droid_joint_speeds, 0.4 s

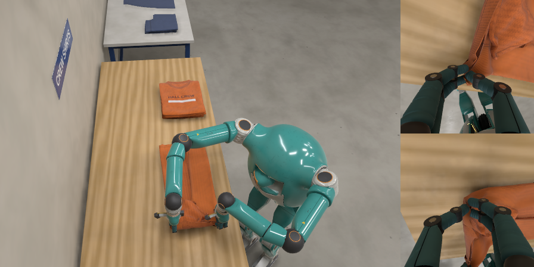R joints 114 53 -88 73 -80 88 -8, 594 -194 898, -5 -9 -99, -61 -78 10, 0, tips 0 -5 142, 12 9 145, -12 9 145. L joints 106 34 -68 98 -88 86 -30, 434 -57 896, -6 -15 -99, -43 -89 16, 0, tips 0 5 141, 12 -6 144, -12 -6 145. Torso joints 413. Base. Camera 1148 433 2375, -52 -46 -72, -68 73 3

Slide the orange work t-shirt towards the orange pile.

[0.03, 0.09, 0.03, 0.10, 0.02, 0.03, 0.01, 1.00, 0.000, 0.000, 0.000, 0.000, 0.000, 0.000, 0.000, 0.000, 0.000, 0.06, -0.04, 0.03, 0.00, 0.04, 0.04, 0.07, 1.00, 0.000, 0.000, 0.000, 0.000, 0.000, 0.000, 0.000, 0.000, 0.000, 0.000, 0.000, 0.000, 0.000]
